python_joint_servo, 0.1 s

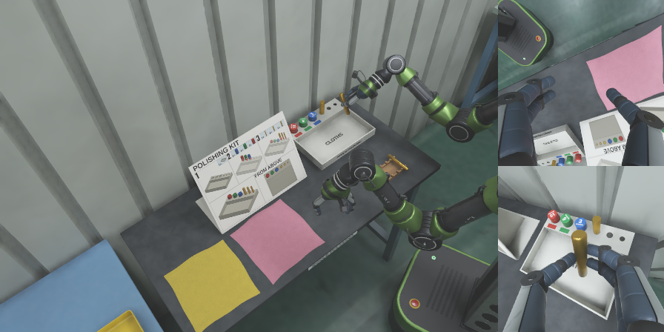R joints 6 24 98 53 -89 80, 711 -165 1035, 63 16 -76, 11 -99 -12, 12, tips 0 -15 145, 12 14 146, -12 14 147. L joints 11 19 124 -19 -106 -163, 525 341 1062, 0 0 -100, 77 64 0, 76, tips 0 47 146, 12 -46 147, -12 -46 147. Torso joints 635. Base. Camera 252 1103 2321, 38 -49 -78, -84 -53 -8
right.servo_j([0.102, 0.415, 1.711, 0.922, -1.548, 1.401])
right.gripper.move(0.012)
right.move_thumb(0.000, -0.015, 0.145)
right.move_index(0.012, 0.014, 0.146)
right.move_middle(-0.012, 0.014, 0.147)
left.servo_j([0.192, 0.333, 2.165, -0.327, -1.846, -2.837])
left.gripper.move(0.076)
left.move_thumb(0.000, 0.047, 0.146)
left.move_index(0.012, -0.046, 0.147)
left.move_middle(-0.012, -0.046, 0.147)
torso.move(0.635)
base.move(0.000, 0.000, 0.000)

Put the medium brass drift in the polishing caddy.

right.servo_j([0.204, 0.469, 1.475, 1.090, -1.428, 0.916])
right.gripper.move(0.000)
right.move_thumb(0.000, 0.000, 0.138)
right.move_index(0.012, 0.003, 0.142)
right.move_middle(-0.012, 0.002, 0.141)
